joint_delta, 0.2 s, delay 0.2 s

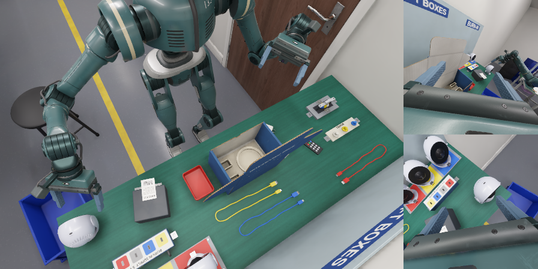R joints -1 59 23 109 -136 91 37, 430 -554 217, 45 -30 -84, -58 -81 -2, 110. L joints 17 20 13 135 -99 78 -10, 415 145 377, 53 -84 -11, -83 -54 16, 110. Torso joints 436. Base. Camera 692 -306 897, -37 24 -90, 51 86 2

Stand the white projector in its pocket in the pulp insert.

R730543238314480572749500 L501500500500500500501500 B500500500
